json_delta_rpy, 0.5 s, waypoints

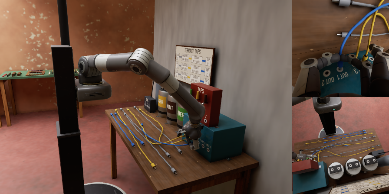R 571 -330 69, 17 34 -93, 6 93 35, 0, tips 0 -12 158, 30 94 176, 0 6 160, -30 94 176. Base. Camera -150 -1258 696, 40 87 -28, 91 -41 2

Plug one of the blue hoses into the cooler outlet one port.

{"arm": {"position": {"x": 14.9, "y": 0.4, "z": -3.0}, "rotation": {"roll": -0.3, "pitch": -0.8, "yaw": 1.0}, "thumb": {"thumb_x": 0.0, "thumb_y": 12.7, "thumb_z": -8.0}, "index": {"index_x": 0.0, "index_y": -1.6, "index_z": 1.0}, "middle": {"middle_x": 0.0, "middle_y": -18.4, "middle_z": -12.0}, "ring": {"ring_x": 0.0, "ring_y": -1.4, "ring_z": 0.5}}}
